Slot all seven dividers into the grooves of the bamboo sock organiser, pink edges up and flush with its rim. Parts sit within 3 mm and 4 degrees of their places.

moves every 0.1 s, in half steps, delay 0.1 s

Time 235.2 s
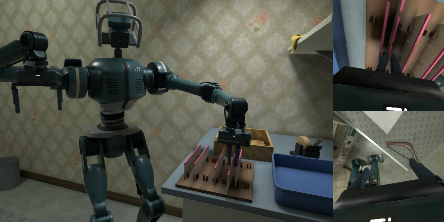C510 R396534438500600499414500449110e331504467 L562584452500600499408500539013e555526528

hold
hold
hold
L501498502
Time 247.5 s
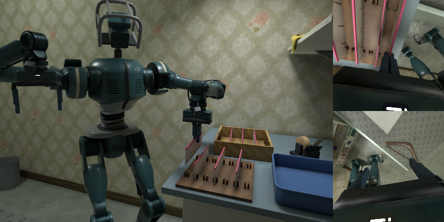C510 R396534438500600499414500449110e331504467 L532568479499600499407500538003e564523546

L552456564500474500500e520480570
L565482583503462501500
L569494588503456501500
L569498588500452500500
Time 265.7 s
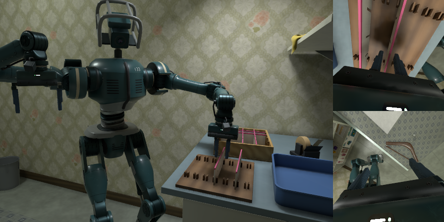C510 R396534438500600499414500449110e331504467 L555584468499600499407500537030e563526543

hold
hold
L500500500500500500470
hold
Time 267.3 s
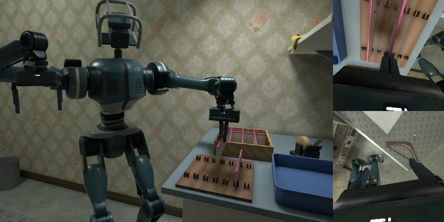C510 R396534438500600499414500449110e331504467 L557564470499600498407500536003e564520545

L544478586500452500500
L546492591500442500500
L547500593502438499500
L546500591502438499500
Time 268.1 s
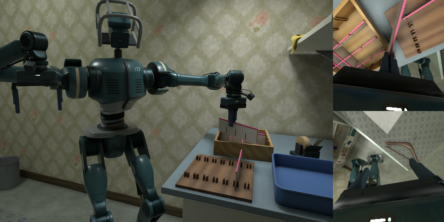C510 R396534438500600499414500449110e331504467 L577560509501600498412500452003e569515582

L547510593502438499500
L548514590500438500500
L545518587500440500500
L541518578501446497500
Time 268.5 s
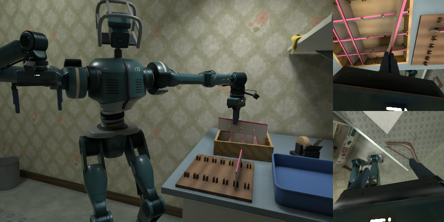C510 R396534438500600499414500449110e331504467 L587563528501600499444499417003e564513599

L533516566501458497500
L526512550500474500500
L516508532500488500500
hold
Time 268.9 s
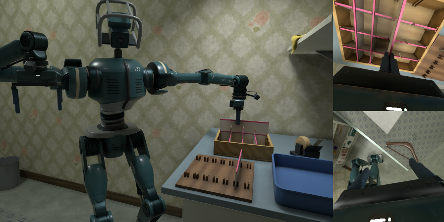C510 R396534438500600499414500449110e331504467 L594566541501600499468500405003e560510609

L501500502
hold
hold
L500504500
L499510498499500503500
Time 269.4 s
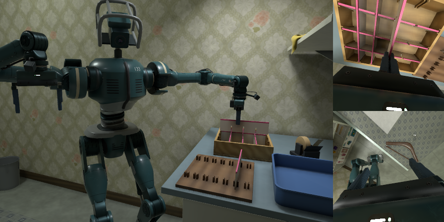C510 R396534438500600499414500449110e331504467 L594567542502600499468500405003e559510610

L500514500
L500516500498500501500
L498518501
L498522501
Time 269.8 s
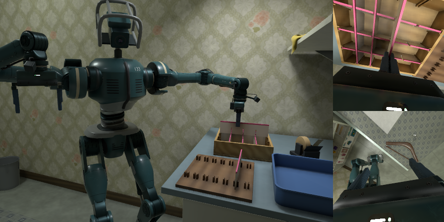C510 R396534438500600499414500449110e331504467 L594570542500600498468499405003e559510610

L500528500
L500536500
L500540500
L500542500
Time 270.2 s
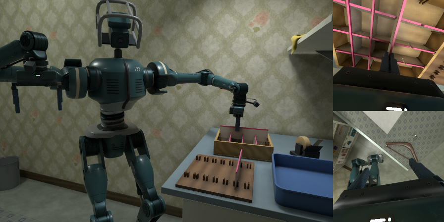C510 R396534438500600499414500449110e331504467 L594577542500600498468498405003e559510609

L500538500
L500532500
L500524500
L500514500
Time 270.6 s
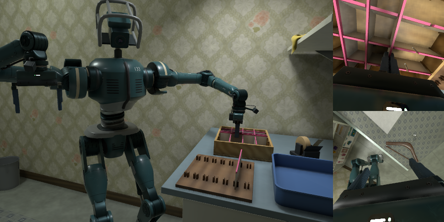C510 R396534438500600499414500449110e331504467 L594584542500600498468499405003e560511608

L500506500
L500502500
hold
hold
L500500500500500500527
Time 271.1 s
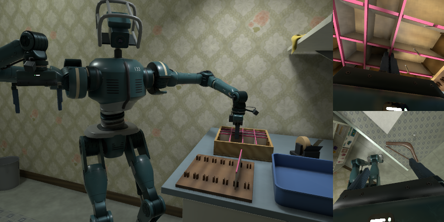C510 R396534438500600499414500449110e331504467 L594586542500600498468498405003e560512608

hold
hold
hold
hold
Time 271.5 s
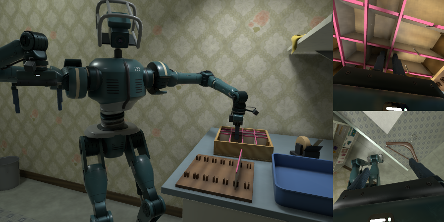C510 R396534438500600499414500449110e331504467 L594586542500600498468498405027e560512608

hold
L500490500
L500470500
L498448496
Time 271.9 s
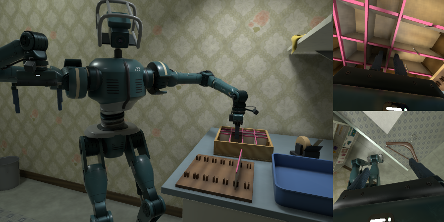C510 R396534438500600499414500449110e331504467 L594584542500600498468498405030e560512608

L496430486500502500500
L490430463500514500500
L484444433500536500500
L478466409501552502500
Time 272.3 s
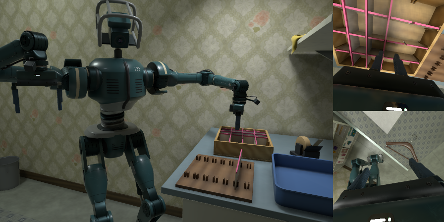C510 R396534438500600499414500449110e331504467 L592570536500600498461498408030e560511607

L475486402501558502500e532516423
L472496401500562500500e527510418
L471500399500562500500
L473502398500562500500
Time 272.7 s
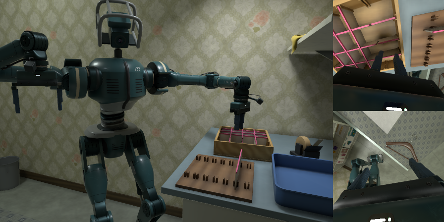C510 R396534438500600499414500449110e331504467 L586567515500600499425499434030e567514591

L474500400498562501500
L473500398498562501500
L471500399500560500500
L471502399500562500500
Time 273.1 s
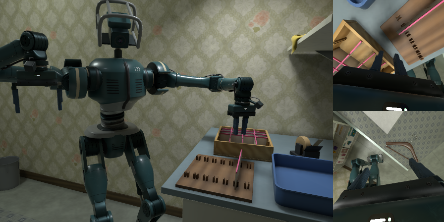C510 R396534438500600499414500449110e331504467 L581567496499600499405498470030e569517571

L474500400498562501500
L474500405498560501500
L474500411500556500500
L480500426500542500500
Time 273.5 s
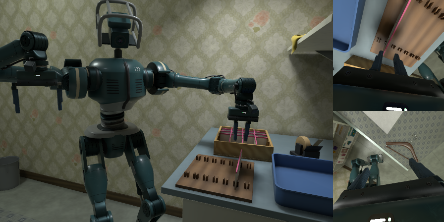C510 R396534438500600499414500449110e331504467 L574567472498600500402498521030e566518549

L487500445498524501500
L492502466498512501500
L496500486
L498500496499500498500
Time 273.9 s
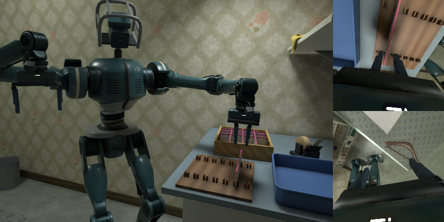C510 R396534438500600499414500449110e331504467 L571567461498600500407498538030e561517536

hold
hold
L500524500499500498500
L500548500
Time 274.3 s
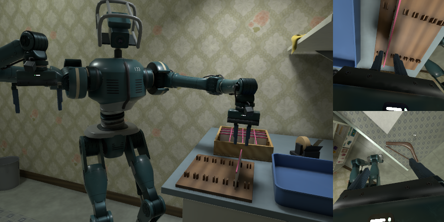C510 R396534438500600499414500449110e331504467 L571567461499600499407499537030e561517536

L500562500499500498500
L500562500
L500556500
L500540500
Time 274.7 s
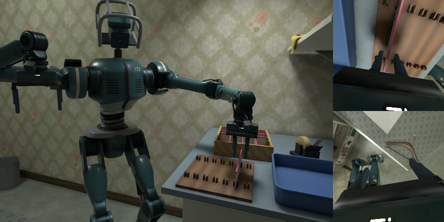C510 R396534438500600499414500449110e331504467 L571580461500600499407500538030e560522536

L500520500
hold
hold
L500500500
L500500500499500498470
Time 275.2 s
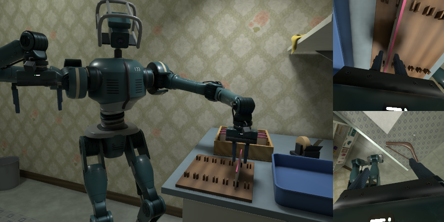C510 R396534438500600499414500449110e331504467 L571584461500600499407500538030e560525536

hold
hold
hold
hold
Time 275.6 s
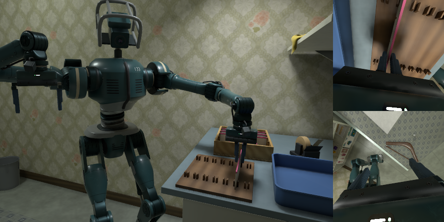C510 R396534438500600499414500449110e331504467 L571584461501600499407501538006e560525536

hold
L500498500
L500486500
L500468500
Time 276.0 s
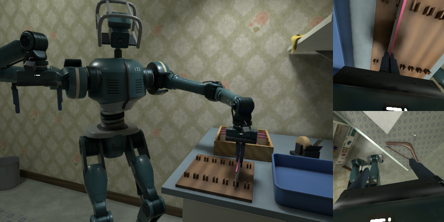C510 R396534438500600499414500449110e331504467 L571584461501600499407501538003e560525536

L500446500
L501428502
L504416514501498502500
L507416530501490502500
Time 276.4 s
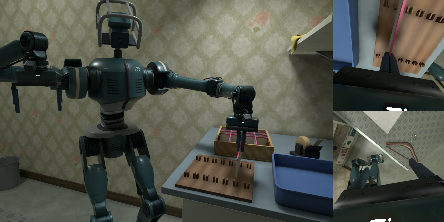C510 R396534438500600499414500449110e331504467 L571571462501600499407501537003e561520537

L517440558500468500500
L523468582500446500500
L525488592500434500500
L524498594502428499500
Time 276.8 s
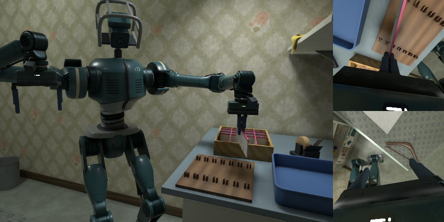C510 R396534438500600499414500449110e331504467 L575560476501600498400501509003e566515548

L522502591502428499500
L525502592500428500500
L524506590500430500500
L522508591500430500500
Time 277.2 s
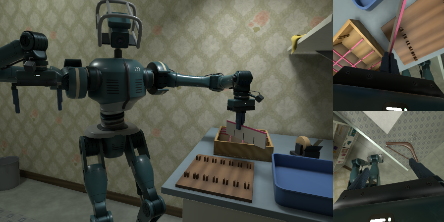C510 R396534438500600499414500449110e331504467 L581560496501600499410501456003e569516568

L522512591502430499500
L524516590502430499500
L522518580500436500500
L520516574500442500500
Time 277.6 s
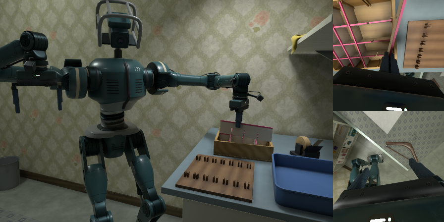C510 R396534438500600499414500449110e331504467 L585563513502600500439501421003e568515586

L515512559500460500500
L511510545502476499500
L506506524502488499500
hold
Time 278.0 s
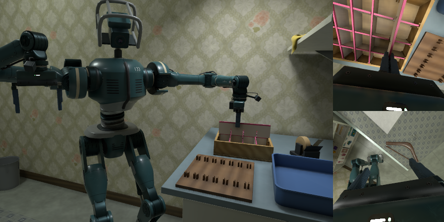C510 R396534438500600499414500449110e331504467 L589566527501600500468501405003e565513598

hold
L500504500496500502500
L500510500495500502500
L498514501
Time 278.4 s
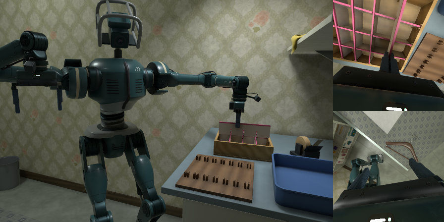C510 R396534438500600499414500449110e331504467 L589567527501600500469500405003e564513599

L498516501
L500518500
L500522500
L500528500
